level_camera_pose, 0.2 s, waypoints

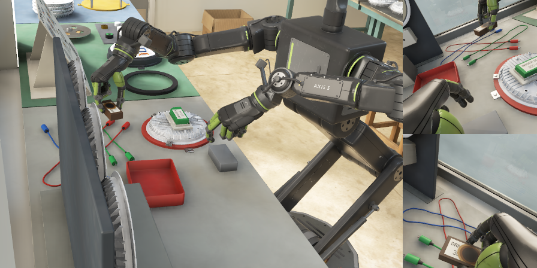R -197 644 1294, 16 95 -29, -87 -1 -49, 18, tips 14 24 125, 16 69 126, 7 45 63, -10 43 56, -22 41 51. L 119 670 1228, -10 94 31, 95 0 31, 66, tips 15 -6 125, 24 -87 126, 6 -87 125, -10 -40 66, -21 -39 59. Base. Camera 1556, 4 48 88, 100 -8 0
R451661573516595471413499451018t500500500i500500500m500500500r500500500l500500500 L530667557490594531595500531066t500500500i500500500m500500500r500500500l500500500 B500500500

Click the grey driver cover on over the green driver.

R451661573515595471412500452003t502517496i501482495r499499500l501499500 L530671557490594531595500531055t500494500i500502500m500503499l500499500 B499500500
